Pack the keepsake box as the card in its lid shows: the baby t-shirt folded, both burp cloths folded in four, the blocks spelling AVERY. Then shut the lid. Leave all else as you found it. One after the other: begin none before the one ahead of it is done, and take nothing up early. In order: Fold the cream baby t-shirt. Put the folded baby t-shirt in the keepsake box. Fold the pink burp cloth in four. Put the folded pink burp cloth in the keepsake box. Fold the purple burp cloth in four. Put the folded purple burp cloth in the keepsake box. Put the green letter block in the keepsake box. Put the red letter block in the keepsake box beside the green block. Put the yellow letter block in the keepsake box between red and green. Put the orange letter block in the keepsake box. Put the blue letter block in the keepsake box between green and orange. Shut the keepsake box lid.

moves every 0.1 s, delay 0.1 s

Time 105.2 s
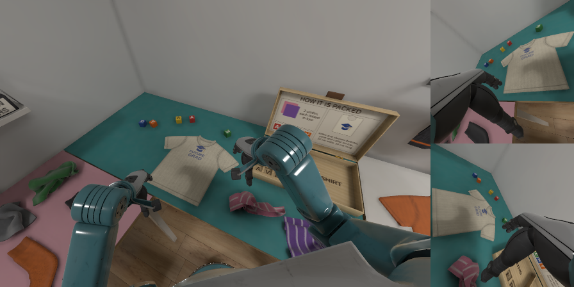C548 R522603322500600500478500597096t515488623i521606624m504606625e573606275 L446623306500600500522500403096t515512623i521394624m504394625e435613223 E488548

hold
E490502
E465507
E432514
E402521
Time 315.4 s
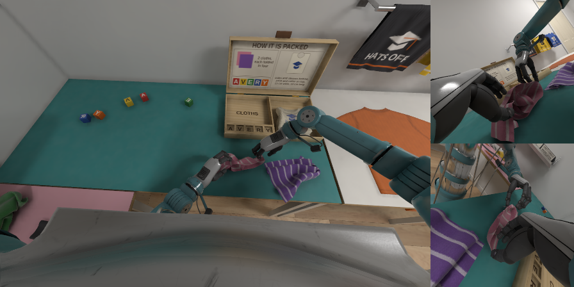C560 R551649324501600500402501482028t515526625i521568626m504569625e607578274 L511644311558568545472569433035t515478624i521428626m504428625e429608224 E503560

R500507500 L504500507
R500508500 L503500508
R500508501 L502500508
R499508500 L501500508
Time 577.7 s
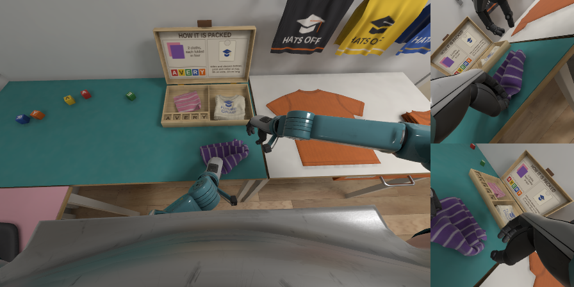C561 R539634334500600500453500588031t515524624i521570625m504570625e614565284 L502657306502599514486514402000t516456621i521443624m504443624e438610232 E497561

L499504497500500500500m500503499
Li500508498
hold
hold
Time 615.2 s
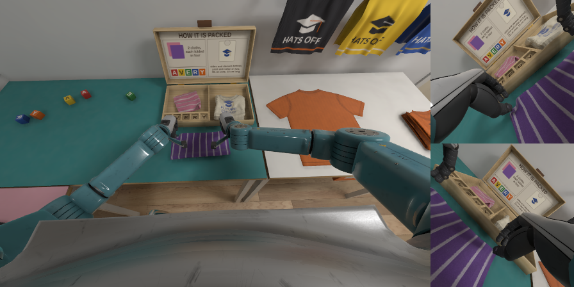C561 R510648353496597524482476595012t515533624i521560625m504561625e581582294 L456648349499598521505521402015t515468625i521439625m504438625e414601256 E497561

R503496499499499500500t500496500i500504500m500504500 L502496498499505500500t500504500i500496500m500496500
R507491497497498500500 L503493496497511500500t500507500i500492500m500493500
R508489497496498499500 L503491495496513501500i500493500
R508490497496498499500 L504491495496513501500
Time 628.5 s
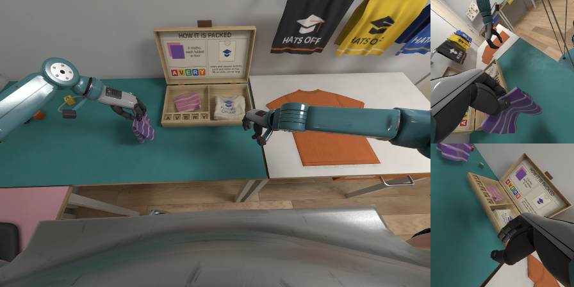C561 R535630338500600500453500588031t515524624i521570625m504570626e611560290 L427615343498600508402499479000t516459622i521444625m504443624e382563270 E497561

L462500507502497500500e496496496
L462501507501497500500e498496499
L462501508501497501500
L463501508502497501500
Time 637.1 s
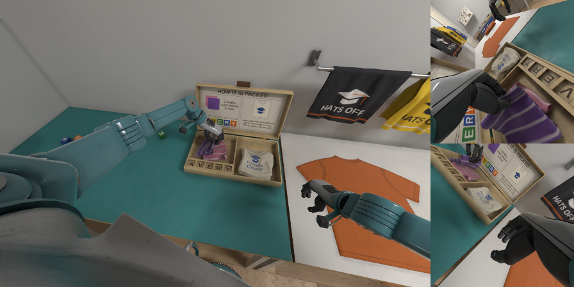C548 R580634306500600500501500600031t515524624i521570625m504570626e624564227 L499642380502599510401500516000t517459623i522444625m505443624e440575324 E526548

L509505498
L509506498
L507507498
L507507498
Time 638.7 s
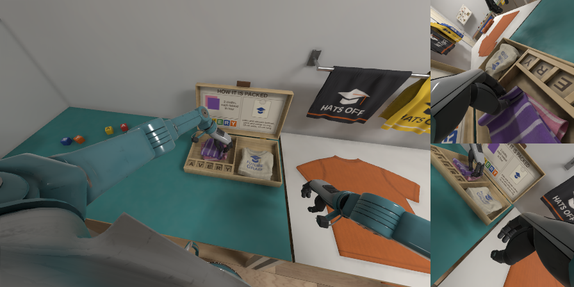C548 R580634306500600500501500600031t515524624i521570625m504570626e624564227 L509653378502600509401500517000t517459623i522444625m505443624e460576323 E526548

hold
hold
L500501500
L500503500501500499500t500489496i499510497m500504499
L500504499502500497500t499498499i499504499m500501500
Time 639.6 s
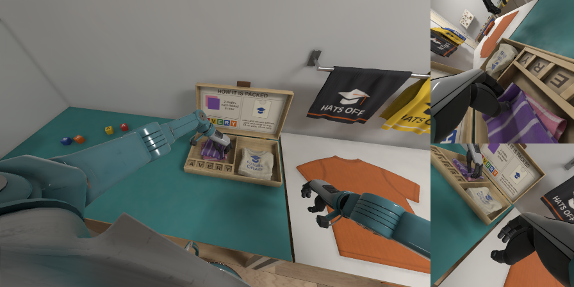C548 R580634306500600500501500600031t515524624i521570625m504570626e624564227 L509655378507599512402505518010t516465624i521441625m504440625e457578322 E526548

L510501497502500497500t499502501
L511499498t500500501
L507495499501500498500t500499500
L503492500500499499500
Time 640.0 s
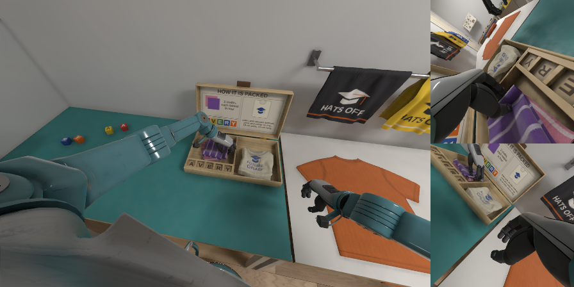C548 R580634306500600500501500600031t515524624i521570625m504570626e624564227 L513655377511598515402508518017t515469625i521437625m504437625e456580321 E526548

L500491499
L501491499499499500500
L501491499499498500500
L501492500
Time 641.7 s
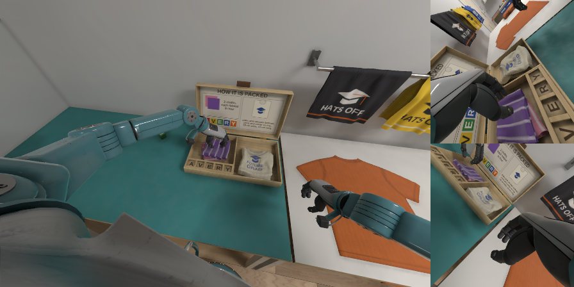C548 R580634306500600500501500600031t515524624i521570625m504570626e624564227 L501638372501599510402503482030t515475624i521431625m504431625e424576319 E526548

L476495489497485499500
L475496489496485500500
L474495489496485500500
L474495488497485500500
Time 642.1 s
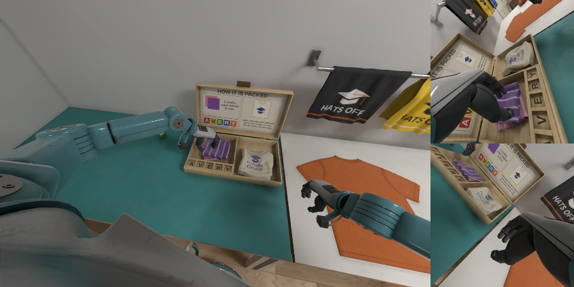C548 R580634306500600500501500600031t515524624i521570625m504570626e624564227 L490636367500600506408502460037t515479624i521427625m504427625e411573315 E526548

L475496488497485500500
L475496489497485499500
L474497489497485499500t500503500i500497500m500497500
L473498490498485500500t500505500i500495500m500495500
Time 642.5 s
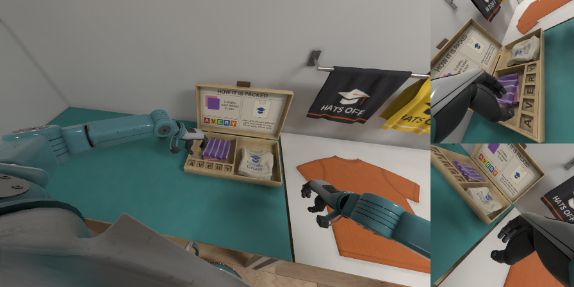C548 R580634306500600500501500600031t515524624i521570625m504570626e624564227 L479634361500600501419501441037t515479624i521427625m504427625e400569309 E526548

L472499489499485500500
L471499489499485500500i500498500
L471500489500484500500
L471500490500484500500
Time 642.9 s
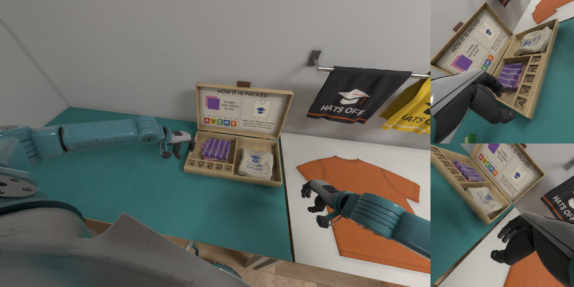C548 R580634306500600500501500600031t515524624i521570625m504570626e624564227 L467633357500600500435500424046t515483624i521423625m504423625e391563303 E526548

L473500491500486500500
L484500494500491500500
L495500498
hold
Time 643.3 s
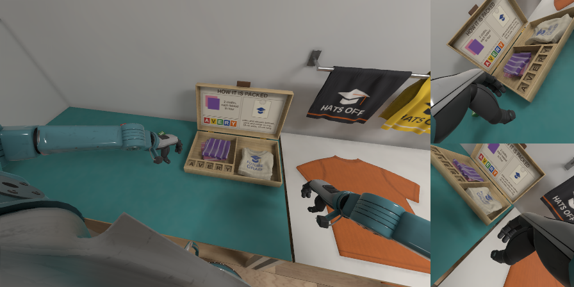C548 R580634306500600500501500600031t515524624i521570625m504570626e624564227 L457633353500600500451500413046t515484624i521423625m504422625e386556299 E526548

hold
B499503499
B496510495
B491521490
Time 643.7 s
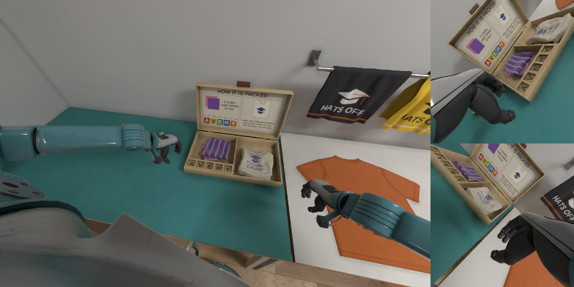C548 R579634306500600500501500600031t515524624i521570625m504570626e623564227 L456633353500600500451500413046t515484624i521423625m504422625e385556299 E526548

B487533485
B483543480
B481550476
B479554474
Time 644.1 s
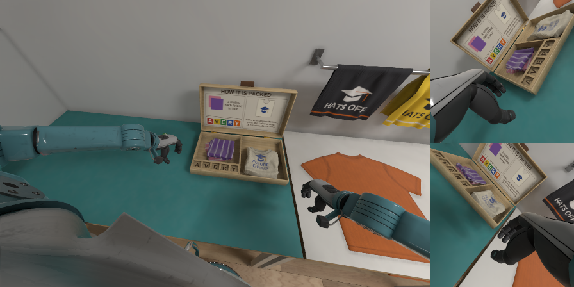C548 R580634306500600500501500600031t515524624i521570625m504570626e623564227 L456633353500600500451500413046t515484624i521423625m504422625e385556299 E526548

B478557473
B478558473
B479556473
B481552475
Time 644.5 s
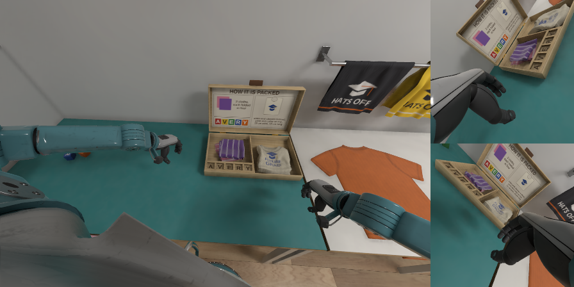C548 R580634306500600500501500600031t515524624i521570625m504570626e624564227 L457633353500600500451500413046t515484624i521423625m504422625e386556299 E526548

B483546478
B485538482
B489528486
B493517491
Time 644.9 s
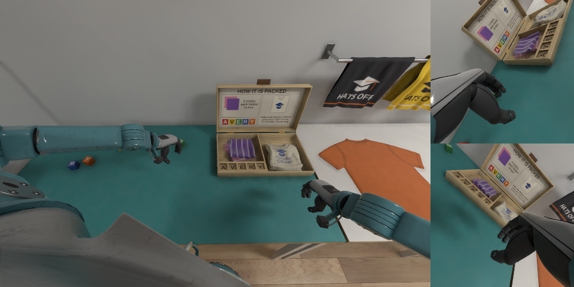C548 R580634306500600500501500600031t515524624i521570625m504570626e624564227 L457633353500600500451500413046t515484624i521423625m504422625e386556299 E526548

B497507497
hold
hold
hold
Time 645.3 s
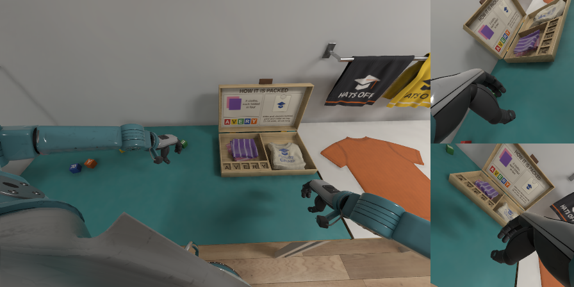C548 R580634306500600500501500600031t515524624i521570625m504570626e624564227 L457633353500600500451500413046t515484624i521423625m504422625e386556299 E526548

hold
hold
hold
hold
R500499500 L500499500
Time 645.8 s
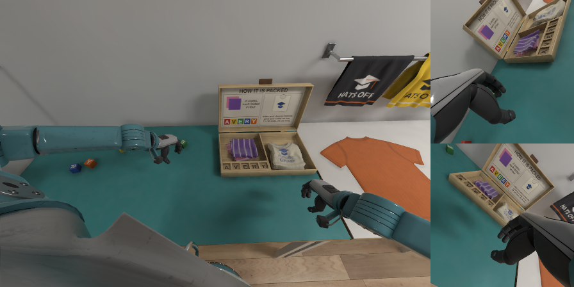C548 R580634306500600500501500600031t515524624i521570625m504570626e624564227 L457633353500600500451500413046t515484624i521423625m504422625e386556299 E526548

Re502502500 Le499500501
Re503505500 Le498501501
Re504507500 Le498502501
Re504507500 Le497502501
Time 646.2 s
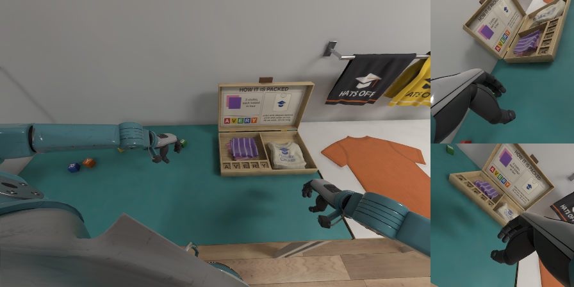C548 R579632305500600500501500600031t515524624i521570625m504570626e624562227 L456630352500600500451500413046t515484624i521423625m504422625e385554298 E526548

Re505509501 Le497502502
R500499500e506511501 L500499500e497502502
Re506512501 Le497502501
Re506512501 Le498502501
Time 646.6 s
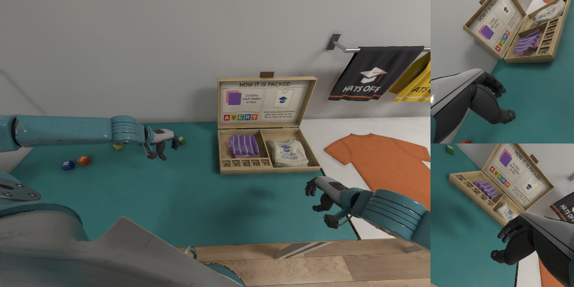C548 R578624303500600500501500600031t515524624i521570625m504570626e625559225 L455622350500600500451500413046t515484624i521423625m504422625e383547297 E526548

Re506512502 Le498502501
Re506512502 Le499501501
Re505512502 Le499500500
R500500500e505511502 Le500500500
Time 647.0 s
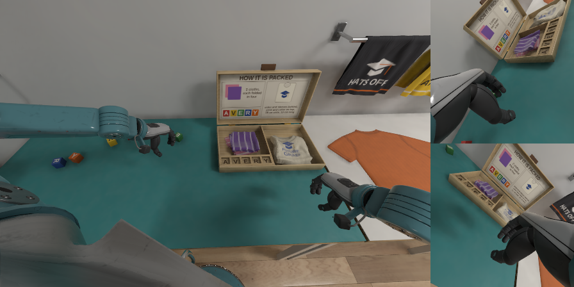C548 R577614301500600500501500600031t515524624i521570625m504570626e626555223 L454613347500600500451500413046t515484624i521423625m504422625e381539295 E526548

Re504510502 L500500500e500500500
R500501500e503509502 L500501500e500500500
Re503507502 L500501500e500500500
hold
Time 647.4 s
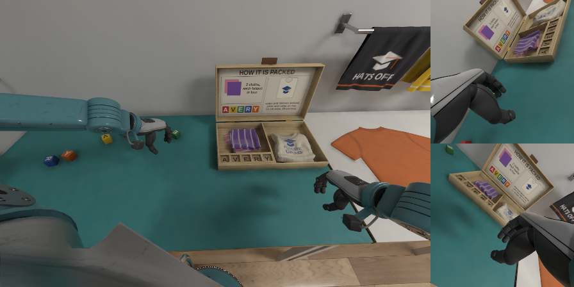C548 R576608298500600500501500600031t515524624i521570625m504570626e627553221 L453607345500600500451500413046t515484624i521423625m504422625e380532292 E526548

Re501503501 Le500501500
hold
hold
hold
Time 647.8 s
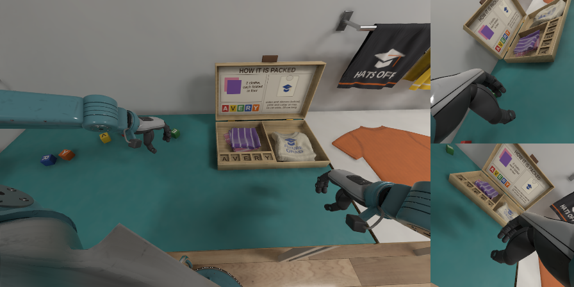C548 R576606298500600500501500600031t515524624i521570625m504570626e627552221 L453605344500600500451500413046t515484624i521423625m504422625e380531292 E526548

hold
E506498
E527491
E559481
E587473
E599469
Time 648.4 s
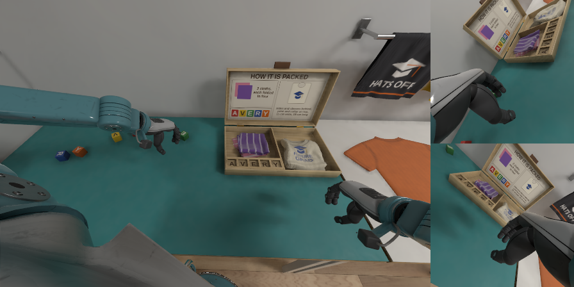C546 R582607289500600500512500599031t515524624i521570625m504570626e625553208 L464606348500600500442500418046t515484624i521423625m504422625e386531304 E532546

E589472
E561481
hold
hold
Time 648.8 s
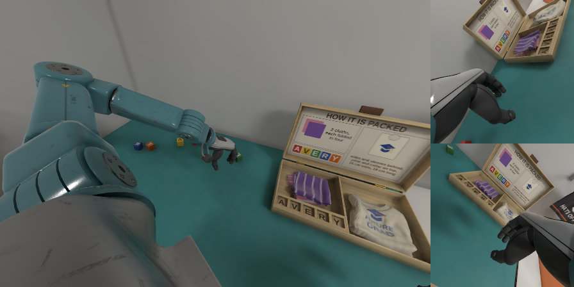C539 R598609253500600500548500588031t515524624i521570625m504570626e607555161 L511608352500600500416500446046t515484624i521423625m504422625e422534340 E554540

hold
hold
hold
hold
L504501505500493500500t500502500i500498500m500499500
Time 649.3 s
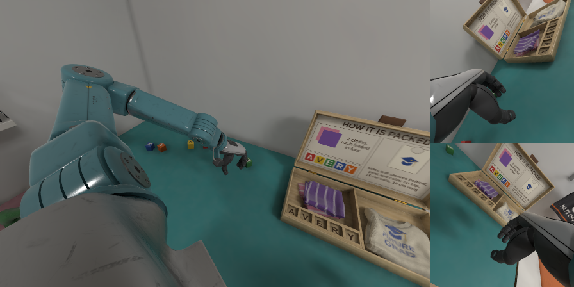C539 R599610248500600500552500585031t515524624i521570625m504570626e604556156 L517608351500600500413500450046t515484624i521423625m504422625e427534343 E557539

L508503510500487500500m500498500
L509504512500485500500
L509504512500484500500
L510503512500484500500
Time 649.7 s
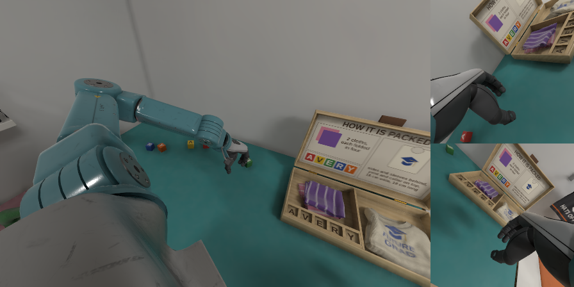C539 R599610248500600500552500585031t515524624i521570625m504570626e604556156 L520610355500600500424500435049t514485624i521421625m504421625e429541345 E557539

L510503512500484500500
L509503512501484500500
L509503512501485500500
L509504511500485500500
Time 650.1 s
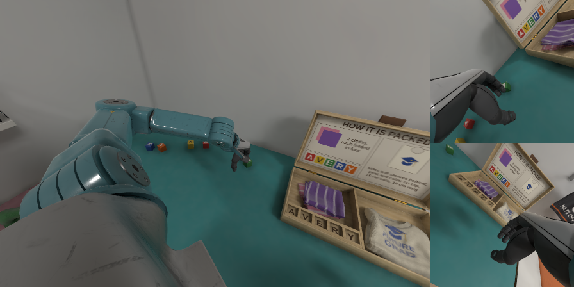C539 R599610248500600500552500585031t515524624i521570625m504570626e604556156 L524611361500600500441500419050t515485624i521421625m504421625e435554347 E557539

L510504512500484500500
L510504512500484501500
L509503512501485501500
L509503511501485500500
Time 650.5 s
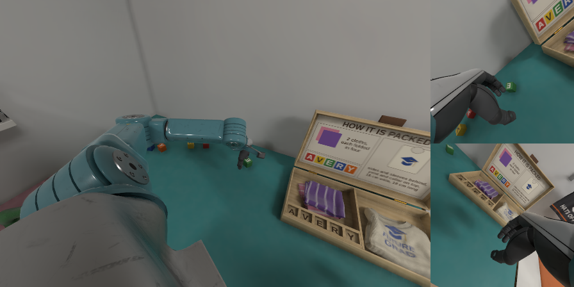C539 R599610248500600500552500585031t515524624i521570625m504570626e604556156 L528612366500600499462499408050t515485624i521421625m504421625e443565347 E557539

L509504511500485500500t501501500i500499500m500499500
L508505511500484500500
L507505511501484500500
L506505510501484500500t500501500
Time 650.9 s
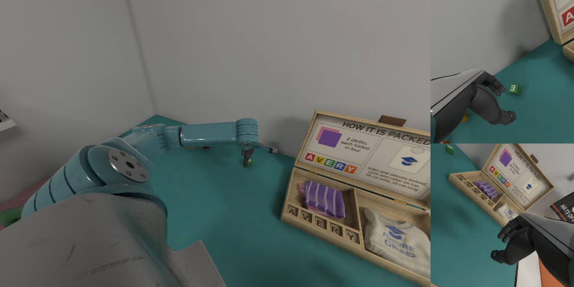C539 R599610248500600500552500585031t515524624i521570625m504570626e604556156 L531614371500600499485499401051t515486624i521420625m504420625e453573347 E557539

L505505510500484500500
L505505511500484500500
L505506511500484500500
L506506510500484500500
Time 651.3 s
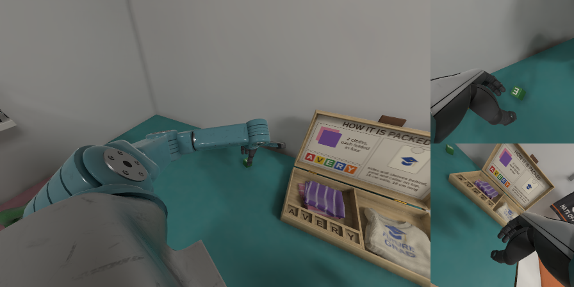C539 R599610248500600500552500585031t515524624i521570625m504570626e604556156 L534616375500600499509499400052t515486624i521420625m504420625e462577345 E557539

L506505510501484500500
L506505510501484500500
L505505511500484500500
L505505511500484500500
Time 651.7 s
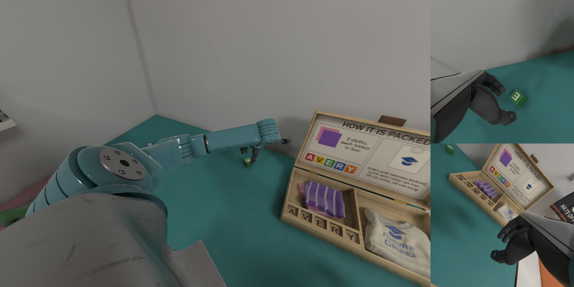C539 R599610248500600500552500585031t515524624i521570625m504570626e604556156 L536619380500600500533500405052t515487624i521420625m504420625e471580344 E557539

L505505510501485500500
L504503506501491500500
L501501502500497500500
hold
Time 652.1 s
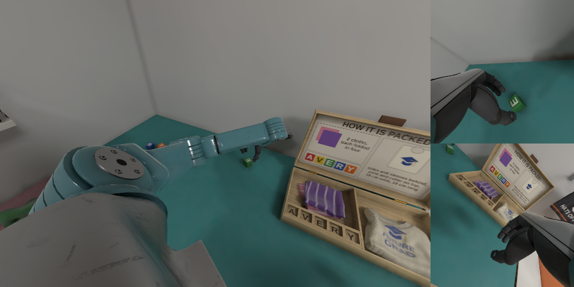C539 R599610248500600500552500585031t515524624i521570625m504570626e604556156 L538620383500600500548500413052t515487624i521420625m504420625e480581342 E557539

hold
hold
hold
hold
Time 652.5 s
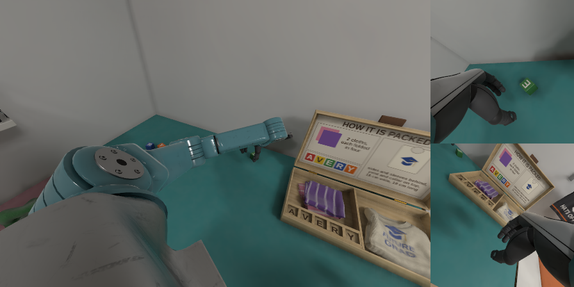C539 R599610248500600500552500585031t515524624i521570625m504570626e604556156 L538620383500600500549500413052t515487624i521420625m504420625e480581342 E557539

hold
hold
L508501509500498500500t500498500i500501500
L515502518500497500500t500492500i500505500m500502500
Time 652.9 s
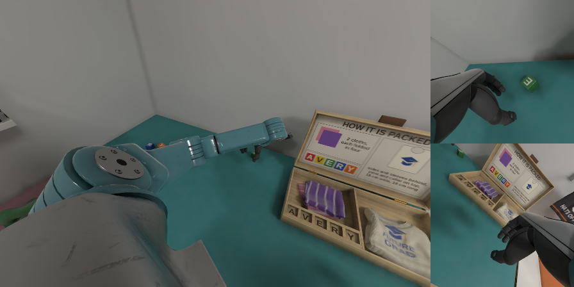C539 R599610248500600500552500585031t515524624i521570625m504570626e604556156 L538621384500600500549500413052t515487624i521420625m504420625e480581342 E557539

L518503521500497500500t500497500i500501500m500501500
L516504520501497500500t500491499i500506500m500504500
L514504517501498500500t500503500i500499500m500501500
L512506514501499500500
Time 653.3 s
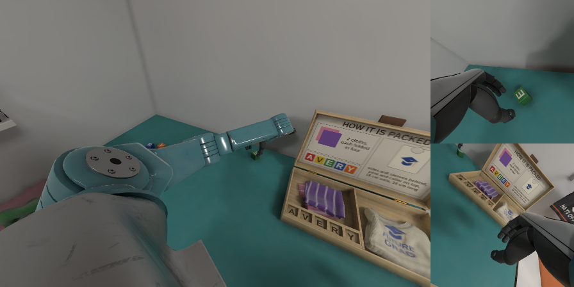C539 R599610248500600500552500585031t515524624i521570625m504570626e604556156 L545622392500600500553500415042t515480624i521424625m504422625e490578341 E557539

L510507512501499500500
L508507510
L505505506
hold
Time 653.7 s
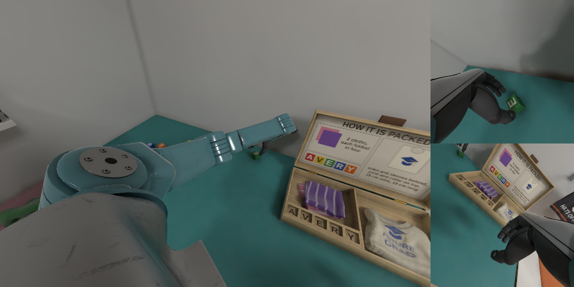C539 R599610248500600500552500585031t515524624i521570625m504570626e604556156 L549625397499600500554500416047t515484624i521422625m504422625e499574339 E557539

L500500500500499500500
hold
L500500500
Lt500498500i500502500m500502500
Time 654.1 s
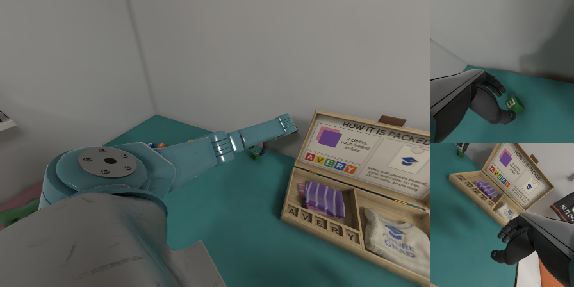C539 R599610248500600500552500585031t515524624i521570625m504570626e604556156 L549625397499600500555500416048t515485624i521422625m504422625e500574338 E557539

L500504501t500495500
L500508501500500499500t500498500i500501500
L501511501t500494499i500503500m500502500
L500511501t500501500i500500501m499500500
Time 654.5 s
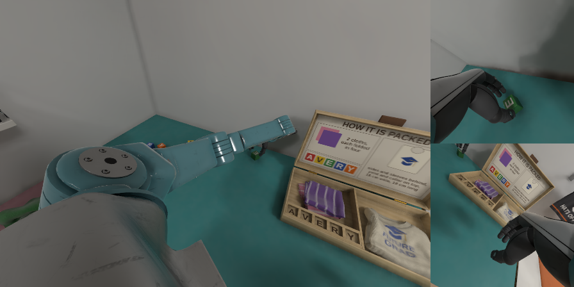C539 R599610248500600500552500585031t515524624i521570625m504570626e604556156 L549627398500600500555500416043t515482624i521424625m504424625e500574338 E557539

L500510500i500499500
L500509500i500499500m500499500
hold
hold
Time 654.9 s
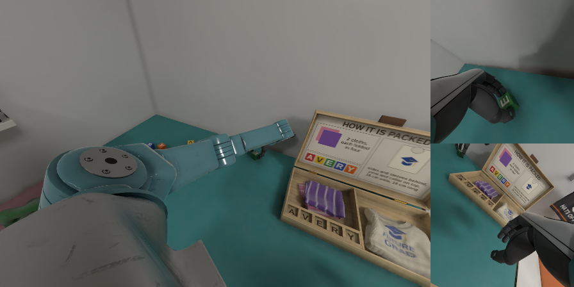C539 R599610248500600500552500585031t515524624i521570625m504570626e604556156 L549632398500600500555500416043t515482624i521424625m504424625e501575337 E557539

L500500500
hold
Lt500497500i500503500m500503500
Lt500495500i500505500m500505500
hold
Li500502500m500501500
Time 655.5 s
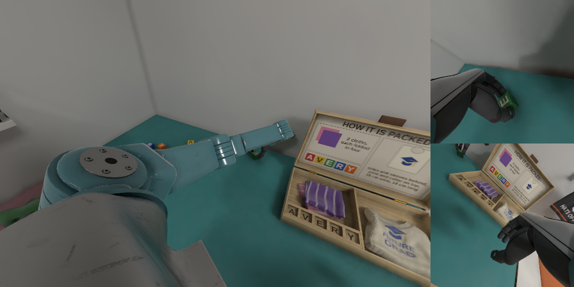C539 R599610248500600500552500585031t515524624i521570625m504570626e604556156 L549632398500600500555500416037t515479624i521427625m504427625e501575337 E557539

Lt500493498i500504499m500502499
Lt500498500i500501500m500501500
Lt500495499i500504499m500502499
Lt500503501i500499501m500504501
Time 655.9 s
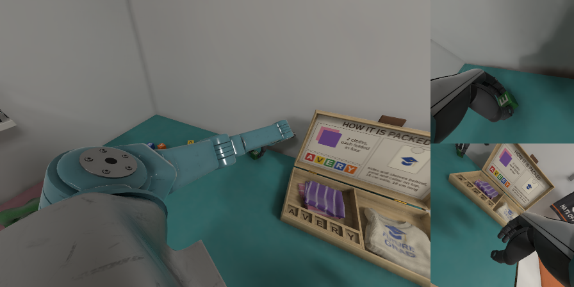C539 R599610248500600500552500585031t515524624i521570625m504570626e604556156 L549632398500600500555500416031t515475624i521430625m504429625e501575337 E557539

Lt500501500i500499500m500501500
Lt500496500i500502500
Lt501490498i500506499m500501499
Lt501487497i500508498m500502499
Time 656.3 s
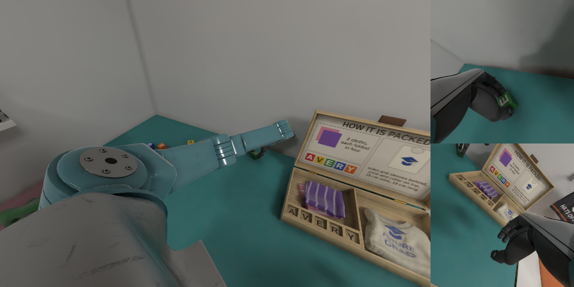C539 R599610248500600500552500585031t515524624i521570625m504570626e604556156 L549632398500600500555500416030t515475624i521430625m504430625e501575337 E557539

Lm500503499
Lt501489498i500509498m500505499
hold
hold
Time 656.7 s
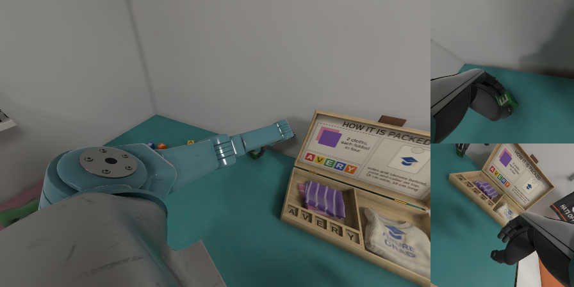C539 R599610248500600500552500585031t515524624i521570625m504570626e604556156 L549632398500600500555500416028t515473624i521431625m504430625e501575337 E557539

Li499508498
hold
hold
L500490498
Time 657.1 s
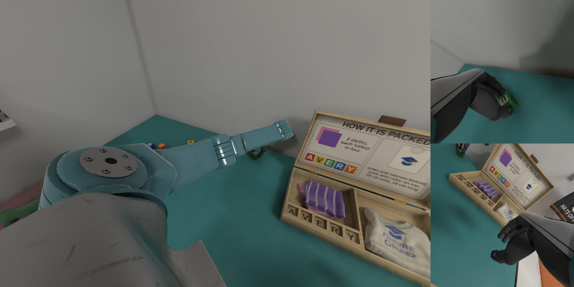C539 R599610248500600500552500585031t515524624i521570625m504570626e604556156 L549632398500600500555500416028t515474624i521432625m504431625e501575337 E557539

L500480495500502500500e489497508
R500500500 L500477491500507500500e482499511
L501480487500511500500
L501482485499514500500
